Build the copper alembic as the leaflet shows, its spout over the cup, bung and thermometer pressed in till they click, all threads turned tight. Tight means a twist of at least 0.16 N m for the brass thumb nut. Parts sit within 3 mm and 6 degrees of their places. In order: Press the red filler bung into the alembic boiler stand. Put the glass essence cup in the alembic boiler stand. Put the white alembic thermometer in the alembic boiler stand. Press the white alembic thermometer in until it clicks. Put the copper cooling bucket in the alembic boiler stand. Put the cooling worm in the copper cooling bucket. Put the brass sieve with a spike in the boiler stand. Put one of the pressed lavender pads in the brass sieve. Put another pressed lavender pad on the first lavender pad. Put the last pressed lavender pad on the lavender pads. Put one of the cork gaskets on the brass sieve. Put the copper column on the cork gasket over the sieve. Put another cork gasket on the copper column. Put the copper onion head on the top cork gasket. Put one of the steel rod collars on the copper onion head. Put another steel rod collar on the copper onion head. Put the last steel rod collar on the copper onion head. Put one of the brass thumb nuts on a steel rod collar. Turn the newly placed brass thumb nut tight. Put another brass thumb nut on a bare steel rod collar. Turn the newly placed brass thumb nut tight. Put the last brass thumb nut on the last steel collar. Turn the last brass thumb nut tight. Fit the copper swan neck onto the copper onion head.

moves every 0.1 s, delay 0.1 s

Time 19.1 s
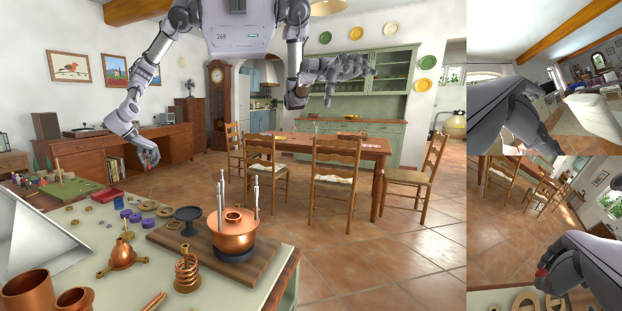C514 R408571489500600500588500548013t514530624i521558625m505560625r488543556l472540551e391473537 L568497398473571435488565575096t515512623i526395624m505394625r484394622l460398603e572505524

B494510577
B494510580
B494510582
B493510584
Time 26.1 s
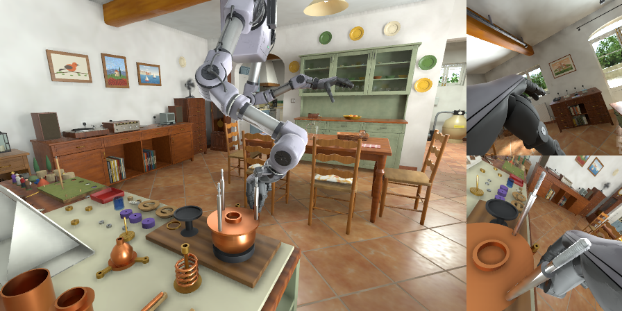C514 R516584414495600499453498588011t514531624i521556625m505558624r488543555l472540551e484490436 L645498564556571457424565508096t515512623i526395624m505394625r484394622l460398603e525505602

R501500500500500500500
R501500499
R501500498
hold
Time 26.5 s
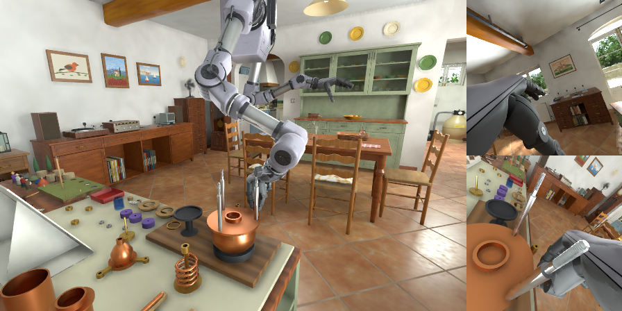C514 R516584414495600500453498588011t514531624i521556625m505559625r488543555l472540551e484490435 L645497565556571457424565508096t515512623i526395624m505394625r484394622l460398603e525505602

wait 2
Rt503526491i499487495m500488495
Rt500501500i500499500m500499500
Rt500499500i500501500m500501500
hold
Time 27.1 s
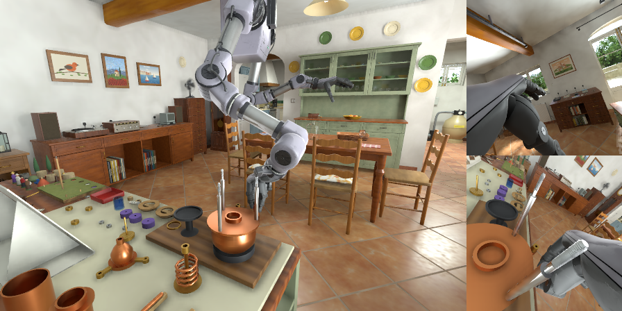C514 R517583413495600499453498588015t514529625i521558626m505560625r488543555l472540551e484490435 L645497565556571457424565508096t515512623i526395624m505394625r484394622l460398603e525505602

Rt500500499i500500499m500500499
Ri500500499m500500499
Rt500496500i500505500m500504500r500500501
Rt500494500i501511500m500509500r500498505l500499504
Rt501494500i501513500m500512500r500497506l501497505
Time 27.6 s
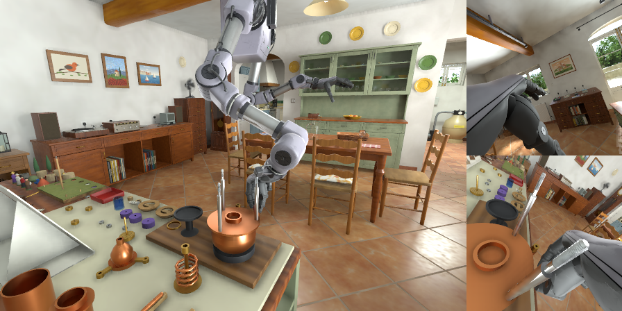C514 R517584413495600499453498588018t514527624i522560625m505562625r488543556l472540551e484490435 L645497565556571457424565508096t515512623i526395624m505394625r484394622l460398603e525505602

Rt501497500i501507500m500506500r500498507l501498506
Rr500499505l500499505
Rt500501500r500500504
R500497500m500499500l500500502
